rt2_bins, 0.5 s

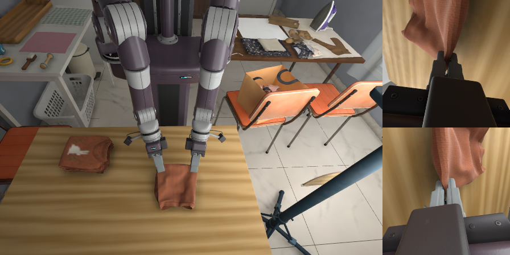R 417 -30 838, 50 22 -84, 85 7 52, 8. L 422 98 838, 53 -13 -84, -84 8 -54, 9. Base. Camera 774 10 1528, -62 10 -78, 7 99 8

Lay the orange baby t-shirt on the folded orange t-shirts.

0 136 128 165 121 152 121 244 136 127 166 132 151 132 233 128 128 128
